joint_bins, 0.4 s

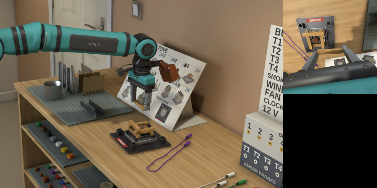R joints 30 4 94 1 82 -15, 612 -322 129, 0 1 -100, 27 96 1, 79. Base. Camera -669 -1295 795, 74 56 -36, 62 -79 4

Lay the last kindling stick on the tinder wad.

140 131 131 128 121 115 157 128 128 128
